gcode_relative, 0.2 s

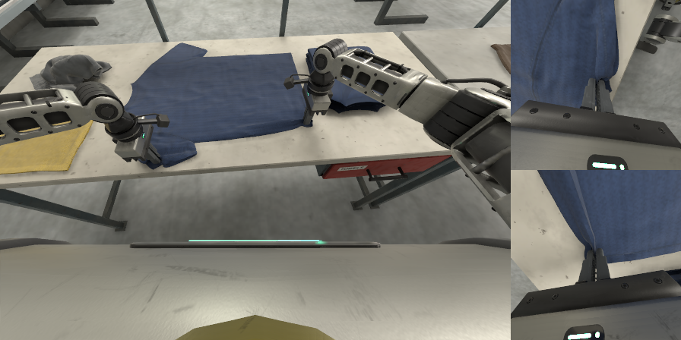R 537 -180 814, 0 0 -100, 100 8 0, 4. L 381 305 814, 1 0 -100, -100 -9 -1, 5. Base. Head 0 62. Camera 104 0 1257, 47 0 -88, 0 -100 0

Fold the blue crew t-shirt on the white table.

T1 G91 G1 X0.8 Y-0.7 Z0.0 A0.0 B0.0 C0.0 S0.0
T2 G91 G1 X0.0 Y0.0 Z0.0 A0.0 B0.0 C0.0 S6.3
